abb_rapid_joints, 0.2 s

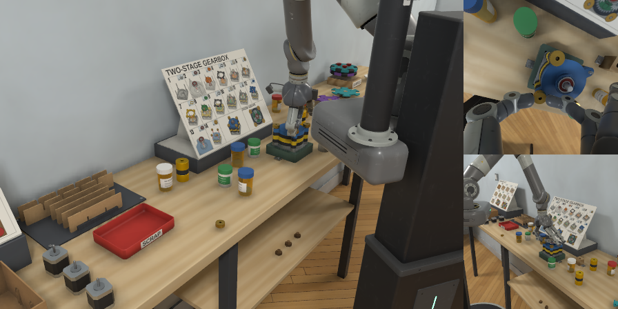R joints -40 42 -39 126 47 29 -9, 501 21 108, 8 -7 -99, 76 -64 11, 19, tips 0 -23 158, 30 124 157, 0 19 160, -30 124 158. Torso joints 895. Base. Camera -662 644 647, 85 -29 -44, -32 -95 1
MoveAbsJ [-39.9,41.6,-38.7,126.0,46.9,28.7,-8.5], vmax, fine, tool0;
g_MoveTo 18.6;
Set_thumb [0.0,-23.2,158.0];
Set_index [30.3,124.3,157.3];
Set_middle [0.0,18.7,160.1];
Set_ring [-30.3,124.0,157.5];
Set_torso [894.6];
Set_base [0.0,0.0,0.0];

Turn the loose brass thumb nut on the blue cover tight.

MoveAbsJ [-39.8,41.6,-38.7,125.9,46.9,28.7,-8.5], vmax, fine, tool0;
g_MoveTo 14.0;
Set_thumb [0.0,-20.5,157.0];
Set_index [30.3,121.3,159.3];
Set_middle [0.0,15.3,158.2];
Set_ring [-30.3,121.0,159.5];
